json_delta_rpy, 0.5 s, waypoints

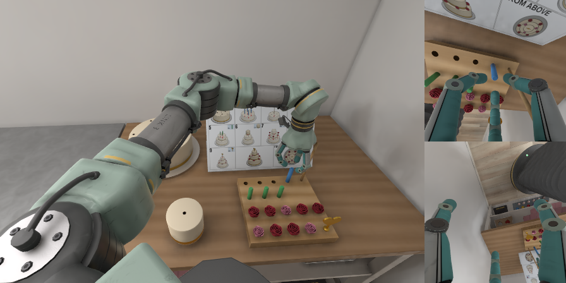R 386 -352 358, 0 0 -100, 0 100 0, 142, tips 0 -82 147, 71 41 147, -71 41 147. L 608 166 124, 5 -9 -99, 100 0 5, 34, tips 0 25 147, 22 -13 146, -21 -13 146. Base. Head 42 40. Camera 89 56 606, 57 51 -64, 67 -74 0

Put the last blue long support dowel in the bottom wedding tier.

{"right": {"position": {"x": -0.1, "y": 0.0, "z": 0.0}, "rotation": {"roll": 0.0, "pitch": -0.1, "yaw": 0.0}}, "left": {"position": {"x": -0.2, "y": 0.1, "z": -24.3}, "grip": 0.16, "thumb": {"thumb_x": 0.0, "thumb_y": -7.6, "thumb_z": 0.0}, "index": {"index_x": -4.3, "index_y": 2.8, "index_z": 0.0}, "middle": {"middle_x": 5.5, "middle_y": 3.3, "middle_z": 0.1}}, "head": {"pan": -0.2, "tilt": 0.1}}
